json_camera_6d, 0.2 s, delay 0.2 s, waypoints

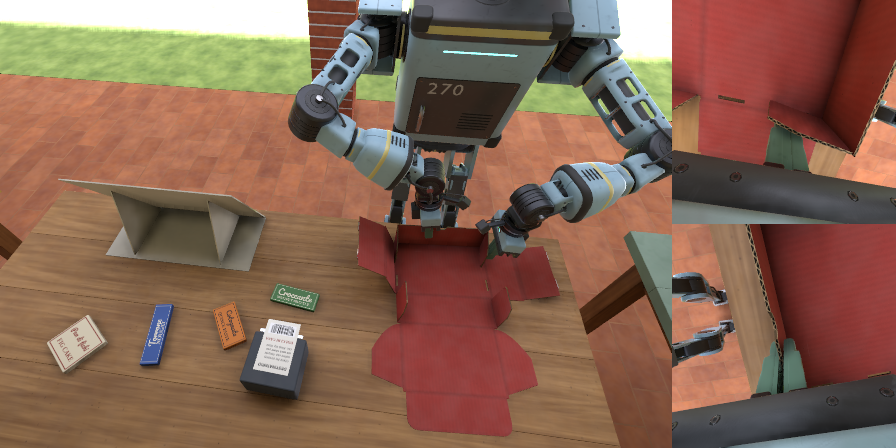R 258 24 1009, 18 64 75, -7 76 -64, 3. L 414 81 972, -11 60 79, 8 -79 61, 0. Base. Camera 867, 0 -62 -79
{"right": {"position": [0.258, 0.024, 1.009], "rotation": [0.982, -0.063, -0.177, -0.067, 0.764, -0.642], "gripper": 0.003}, "left": {"position": [0.414, 0.081, 0.972], "rotation": [-0.991, -0.125, -0.038, 0.076, -0.789, 0.610], "gripper": 0.000}, "base": [0.000, 0.000, 0.000]}

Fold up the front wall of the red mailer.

{"right": {"position": [0.257, 0.024, 1.011], "rotation": [0.983, -0.058, -0.176, -0.068, 0.767, -0.638], "gripper": 0.000}, "left": {"position": [0.369, 0.058, 0.994], "rotation": [-0.992, -0.122, -0.033, 0.076, -0.787, 0.613], "gripper": 0.001}, "base": [0.000, 0.000, 0.000]}
